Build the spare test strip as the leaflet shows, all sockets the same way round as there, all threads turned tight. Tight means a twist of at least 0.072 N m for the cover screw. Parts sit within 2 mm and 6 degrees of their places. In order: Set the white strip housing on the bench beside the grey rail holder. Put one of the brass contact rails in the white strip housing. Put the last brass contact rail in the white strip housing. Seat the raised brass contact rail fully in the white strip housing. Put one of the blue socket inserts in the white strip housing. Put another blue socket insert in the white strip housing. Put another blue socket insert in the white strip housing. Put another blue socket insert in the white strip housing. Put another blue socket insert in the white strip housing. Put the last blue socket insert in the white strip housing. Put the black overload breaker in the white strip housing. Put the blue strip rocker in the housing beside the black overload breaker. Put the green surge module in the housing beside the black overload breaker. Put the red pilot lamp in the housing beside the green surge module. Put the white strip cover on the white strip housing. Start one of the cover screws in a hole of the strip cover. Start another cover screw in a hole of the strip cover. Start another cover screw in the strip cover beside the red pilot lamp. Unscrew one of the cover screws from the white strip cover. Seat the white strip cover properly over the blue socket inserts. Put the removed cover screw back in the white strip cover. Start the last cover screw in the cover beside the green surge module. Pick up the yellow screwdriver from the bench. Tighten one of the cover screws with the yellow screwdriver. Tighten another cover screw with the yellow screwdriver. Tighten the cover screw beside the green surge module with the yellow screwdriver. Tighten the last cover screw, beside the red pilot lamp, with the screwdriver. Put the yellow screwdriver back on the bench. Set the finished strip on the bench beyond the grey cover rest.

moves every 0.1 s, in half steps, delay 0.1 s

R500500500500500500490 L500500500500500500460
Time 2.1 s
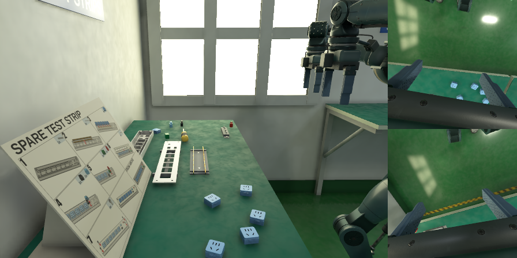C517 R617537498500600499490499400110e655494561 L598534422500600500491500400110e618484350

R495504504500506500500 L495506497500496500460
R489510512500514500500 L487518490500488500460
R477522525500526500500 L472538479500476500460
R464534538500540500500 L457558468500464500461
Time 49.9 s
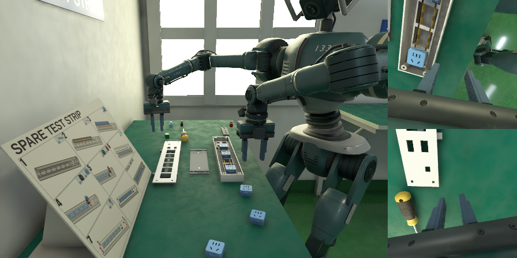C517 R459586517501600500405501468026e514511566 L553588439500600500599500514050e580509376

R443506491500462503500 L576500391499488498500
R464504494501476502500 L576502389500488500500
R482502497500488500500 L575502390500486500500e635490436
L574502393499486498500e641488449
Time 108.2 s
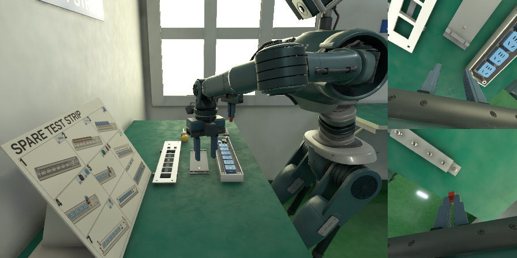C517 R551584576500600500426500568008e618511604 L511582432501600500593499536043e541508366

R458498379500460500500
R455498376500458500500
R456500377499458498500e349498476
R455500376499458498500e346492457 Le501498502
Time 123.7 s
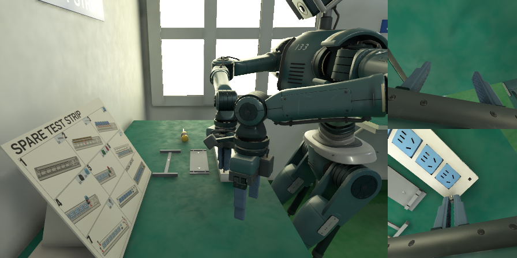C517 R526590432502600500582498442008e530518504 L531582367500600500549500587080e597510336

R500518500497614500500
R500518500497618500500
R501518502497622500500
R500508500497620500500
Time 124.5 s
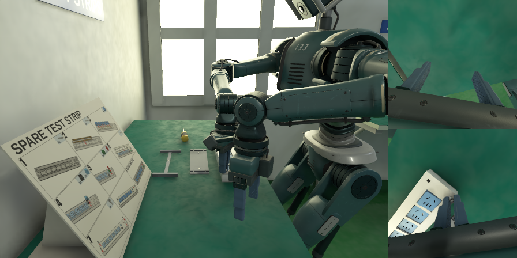C517 R526592432500600499435499424008e530521505 L531582367501600500549500587080e597510336

R499500496497618503500
R500500497497620503500
R500500497497620503500
R499500498497618503500
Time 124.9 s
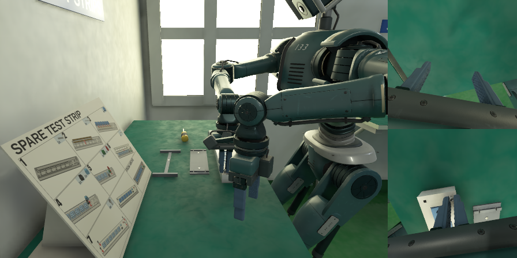C517 R526592432498600500400498503008e530522504 L531582367501600500549500587080e597510336

R499500498496618501500
R499500498497618500500
R497500500498620501500
R499500498498620501500
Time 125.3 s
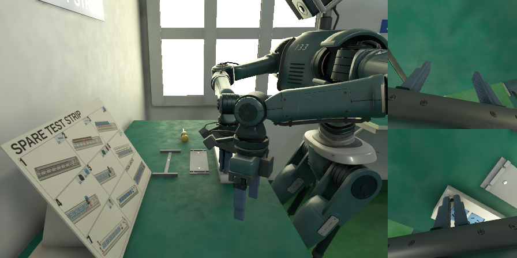C517 R526592432499600501439499579008e530524504 L531582367501600500549500587080e597510336

R500500500498618501500
R498500501498618501500
R498500501498620501500
R500502503500620500500
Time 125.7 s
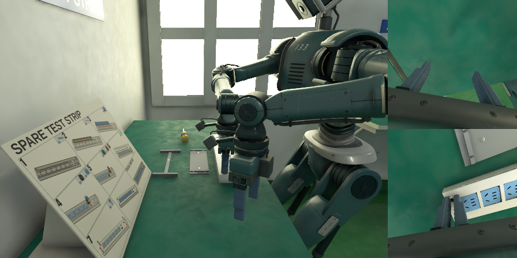C517 R526592431500600501523499597008e531526504 L531582367501600500549500587080e597510336

R500502503500618500500
R500502503500610500510
R500502503500570500508
R501500502500526500500
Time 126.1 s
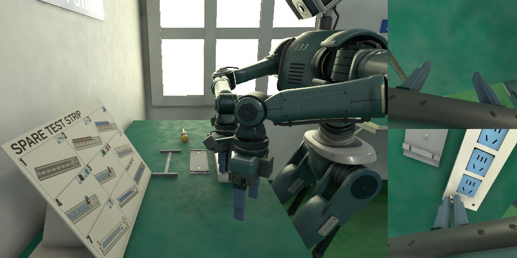C517 R526592431501600502589498546011e532529504 L531582367501600500549500587080e597510336

hold
hold
hold
R500486500
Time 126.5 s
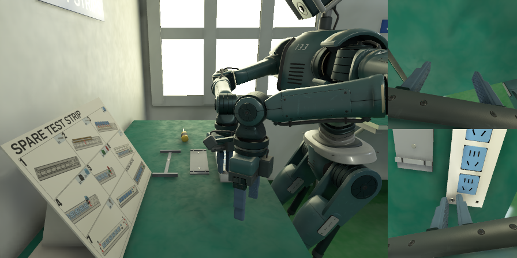C517 R526592432502600502594498535016e532529504 L531582367501600500549500587080e597510336

R501474507500496500500
R505476540500480500500
R509488576502462499504
R511496606502448499500
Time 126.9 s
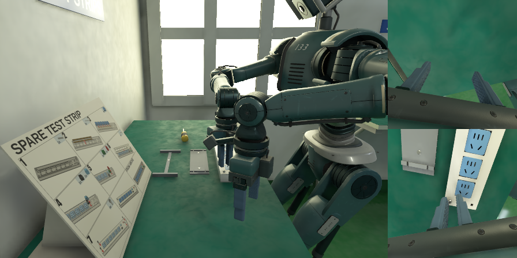C517 R527588437501600501590498544016e530527508 L531582367501600500549500587080e597510336

R515498621500440497500
R516500625500438497500
R516502628502436499500
R516502630502434499500
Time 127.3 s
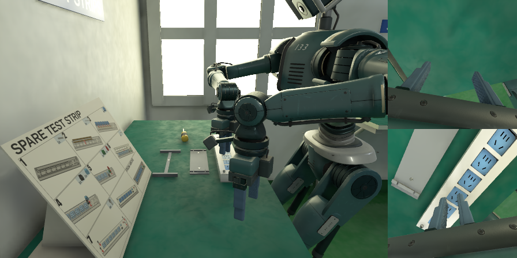C517 R530587463500600501562499579020e527525532 L531582367501600500549500587080e597510336

R515500629500436497500e529476625
R515502629502436496500e541472625
R516502628502436499500e554472619
R518500626502436499500
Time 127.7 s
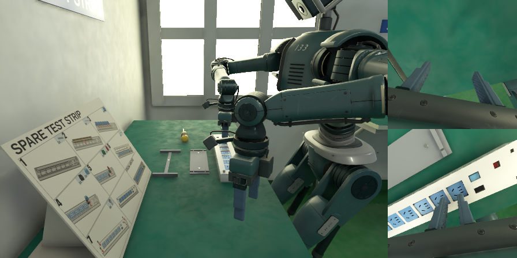C517 R533588491500600501518499598020e533520560 L531582367501600500549500587080e597511336

R516500628500434497500
R515500626500436497500
R516500628499436498500
R516502628499436498500
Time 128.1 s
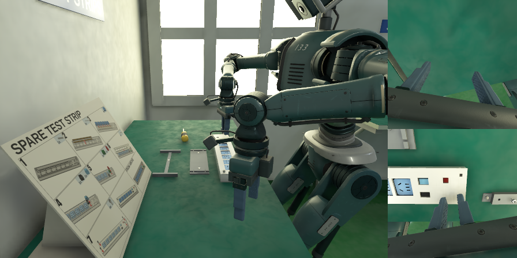C517 R537587518500600501470499596020e551515585 L531582367501600500549500587080e597510336

R515502623500436500500
R513500612502442499500
R512500595502450499500
R508500569499464498500
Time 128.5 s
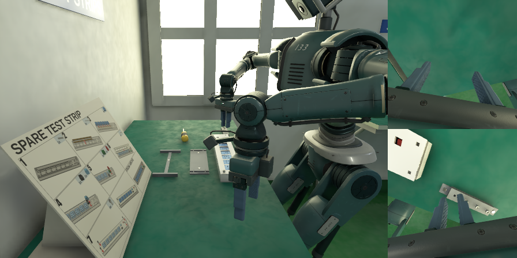C517 R540587544500600500432500574020e579512601 L531582367501600500549500587080e597510336

R506500545500478500500
R502500521500490500500
R500500506502496499500
hold
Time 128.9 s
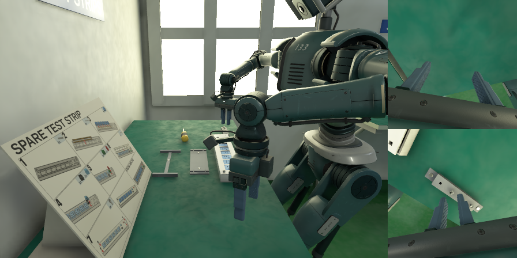C517 R541587552500600499422501563020e590512604 L531582367501600500549500587080e597510336

hold
R500508500
R500516497
R499526496
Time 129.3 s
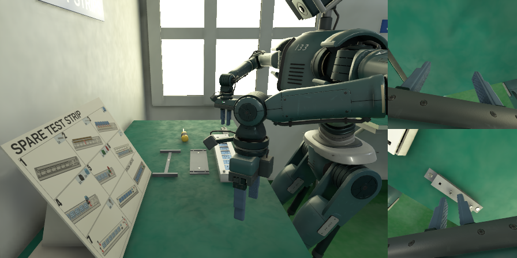C517 R541589552500600500422500563020e589512604 L531582367501600500549500587080e597510336

R499532496
R502528499
R500520500
hold
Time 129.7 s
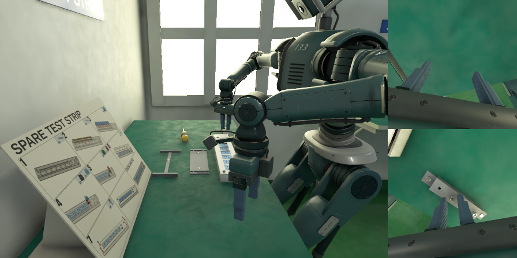C517 R541594551501600500422500563020e587513603 L531582367501600500549500587080e597510336

hold
R500500500
R500500500500500500480
hold
hold
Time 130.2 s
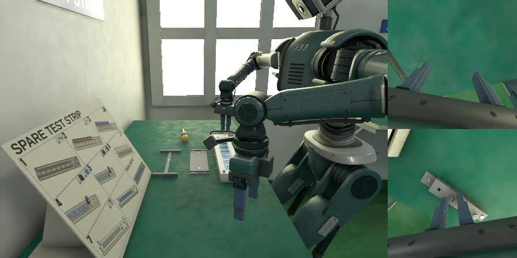C517 R541595551501600500422500563014e586513603 L531582367501600500549500587080e597510336

hold
hold
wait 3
R500486500
R500470497500498500500
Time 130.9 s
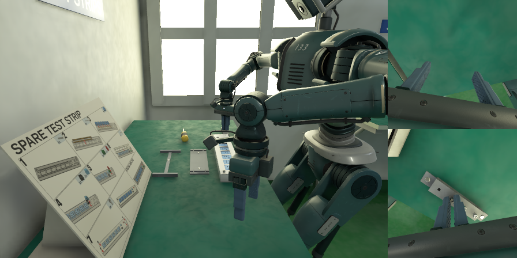C517 R541595551501600500422500563008e586513603 L531582367501600500549500587080e597510336

R501450486500488500500
R500442469500474500500
R498458439500450500500e444488487
R496484412500428500500
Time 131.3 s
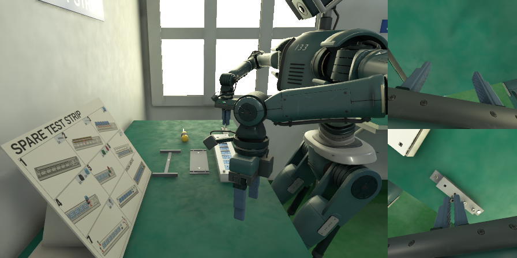C517 R541586548500600500416500555008e587512603 L531582367501600500549500587080e597510336

R495496395502414499500
R498500386500408497500
R497500385499406498500
R497502385497406500500e387496412
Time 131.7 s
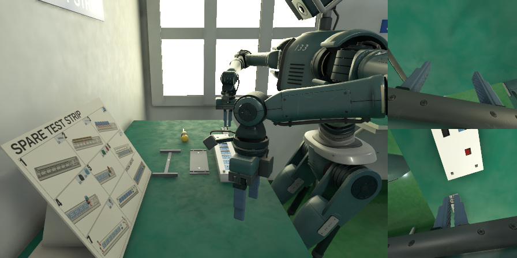C517 R540583526501600501400501497008e563511594 L531582367501600500549500587080e597511336

R497500385499406498500
R497500385499408498500
R496500383499406498500
R496500383497406500500
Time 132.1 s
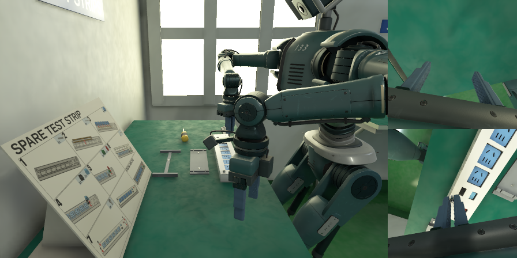C517 R540584501501600501426501433008e540511573 L531582367501600500549500587080e597511336

R497500385498406501500e446496381
R498500386498406501500
R497500385499406498500
R497500385499406498500
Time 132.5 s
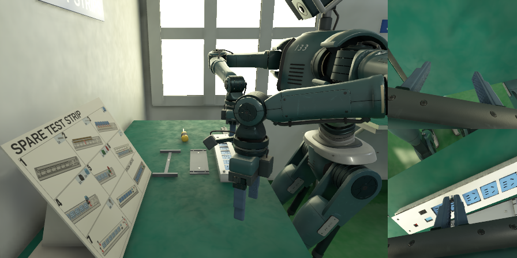C517 R539584476501600500488500401008e528510547 L531582367501600500549500587080e597511336

R497500385498406501500
R498500386498406501500
R496498393499412498500
R497500403499422498500
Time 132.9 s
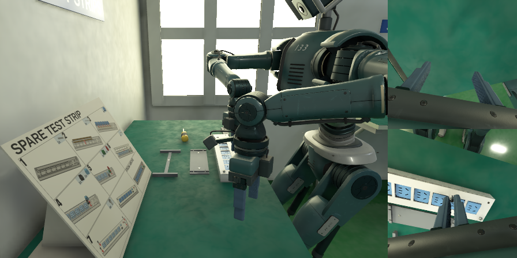C517 R538584451501600500555499417008e526512522 L531582367501600500549500587080e597511336

R497504422498436501500
R498506439498450501500
R497514466498470501500
R498522488498488501500
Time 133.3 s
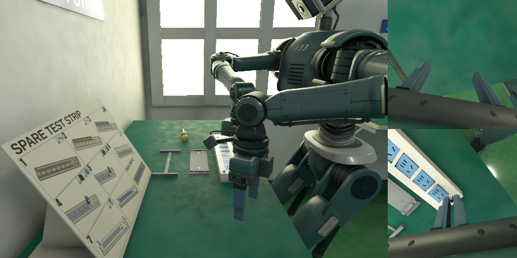C517 R538584433502600500588499453008e529514505 L531582367501600500549500587080e597511336

R499516498
R500506500
R500500500500500500500
hold
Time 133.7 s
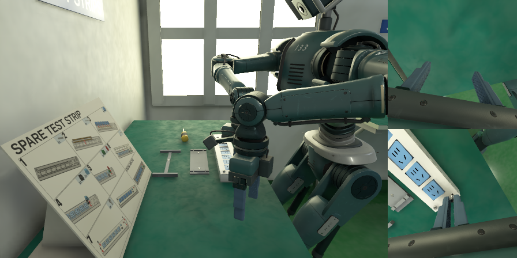C517 R538587431501600499591499458008e529515504 L531582367501600500549500587080e597511336

hold
R500502500499502496500
R500506500499502493500
R500510500499502493500
R500510500
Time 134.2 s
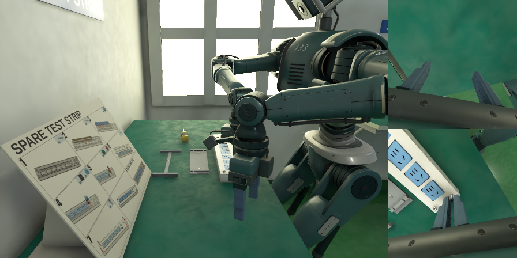C517 R538588431504600499590496457008e529516504 L531582367501600500549500587080e597511336

R500508500500500500500
hold
hold
hold
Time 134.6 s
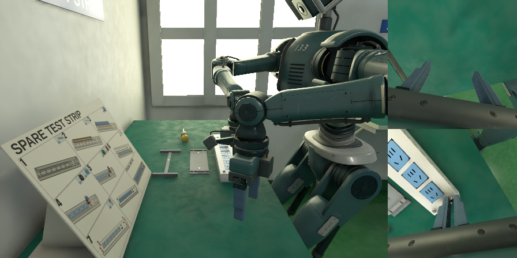C517 R538590431505600499590495457008e529517504 L531582367501600500549500587080e597511336

R500504500
R500510500
R500512500
R500510500500508500500
R500506500500550500500
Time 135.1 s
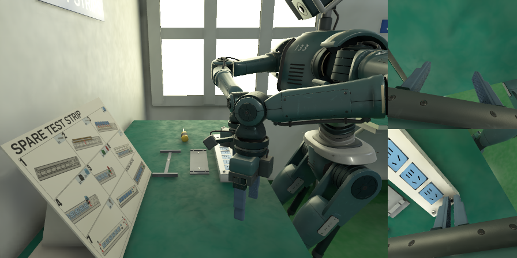C517 R538591431505600499590495457008e530518504 L531582367501600500549500587080e597511336

R500504500498594501500
R500500500498612501500
R500500500497616500500
R500500500497618500500
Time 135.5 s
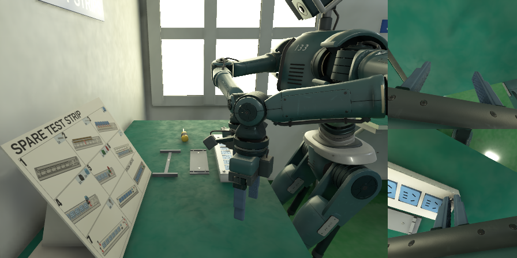C517 R538592431504600497552495415008e529519505 L531582367501600500549500587080e597511336

R502500499497620500500
R502500499496618501500
R502500499497618503500
R502500499497620500500
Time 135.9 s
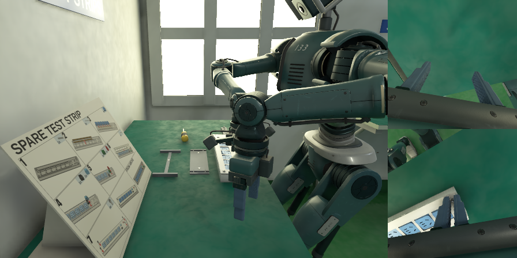C517 R538592432499600495467495406008e529520506 L531582367501600500549500587080e597511336

R502500499497620500500
R500500497496620501500
R502500496497618503500
R502500496497620503500
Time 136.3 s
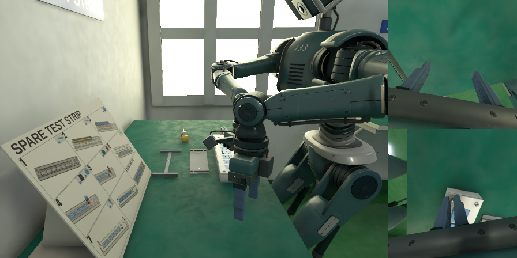C517 R538592432496600497406495466008e530522505 L531582367501600500549500587080e597511336

R500500497498620501500
R500500497497618500500
R500500497496618501500
R499500498497620503500
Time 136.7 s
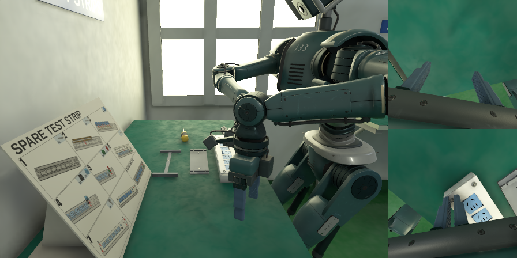C517 R538592431496600502415495552008e531525503 L531582367501600500549500587080e597511336

R499500498498620501500
R499498498498618501500
R500498500498618501500
R502498499498620501500
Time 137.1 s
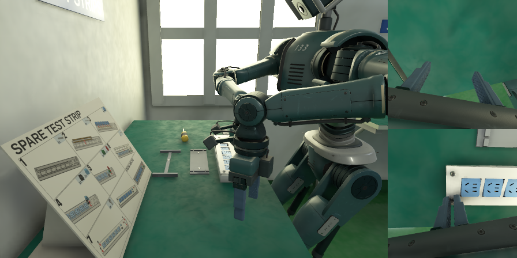C517 R538592431498600505486495599008e532528502 L531582367501600500549500587080e597511336

R500500500498618501500
R500500500497618503500e506528508
R500498500498610501510
R500498500500572500508
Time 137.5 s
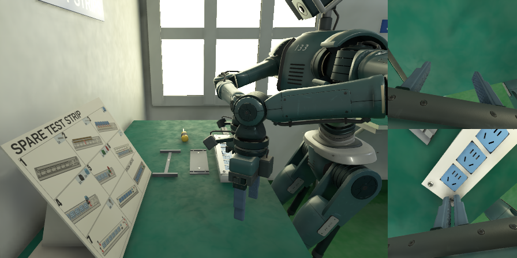C517 R538592431502600505568495573008e533533503 L531582367501600500549500587080e597511336

hold
hold
hold
hold
R501488502
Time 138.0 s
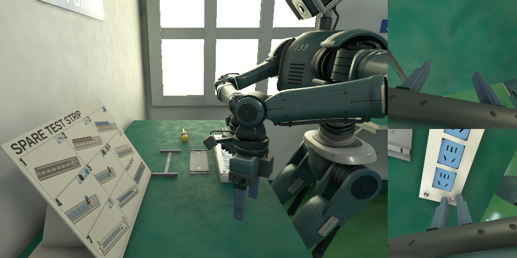C517 R538592431504600504587495548016e534535503 L531582367501600500549500587080e597510336

R501476507500498500500
R501476536500486500500
R503484568499472498504
R500492597499460498500
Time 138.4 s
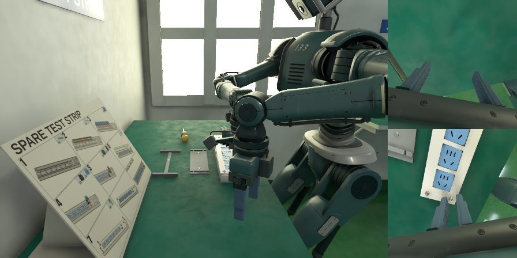C517 R538588434504600504585495552016e532534506 L531582367501600500549500587080e597510336

R502498614500452497500
R504502622500450497500
R502502624500450497500
R502502624500448497500
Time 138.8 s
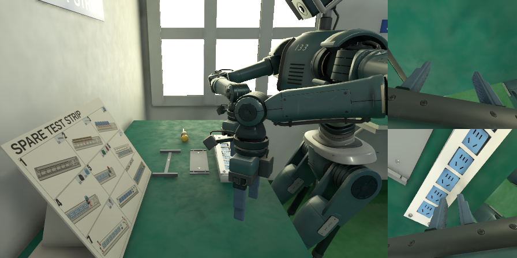C517 R538587458503600503563495577020e529532529 L531582367501600500549500587080e597510336

R502502624500448497500
R502500624500448497500
R502500624502448499500
R504500622500450500500
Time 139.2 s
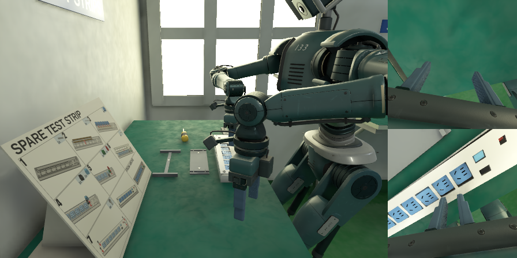C517 R539587484502600503529496595020e533528556 L531582367501600500549500587080e597510336

R504500622499450498500
R502502624499448498500
R501502622499448498500
R503500621499450498500
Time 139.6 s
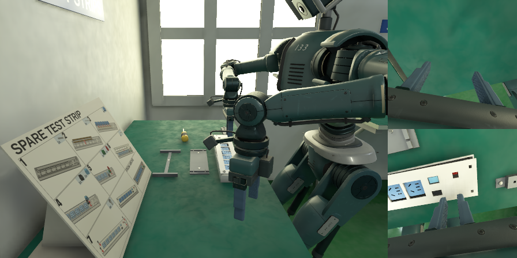C517 R540587511501600503491497600020e550522582 L531582367501600500549500587080e597510336

R504500622499450498500
R504500622499448498500
R503500621499448498500
R503500605499456498500
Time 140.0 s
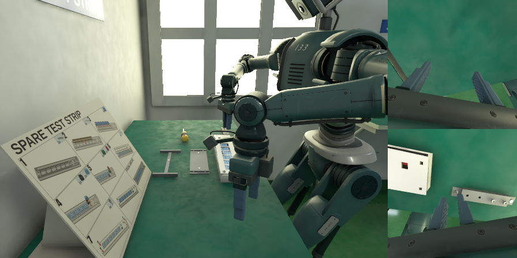C517 R541587538501600501455499589020e576516600 L531582367501600500549500587080e597510336

R501500588498462501500
R502500564498472501500
R501500541500482500500
R500502518
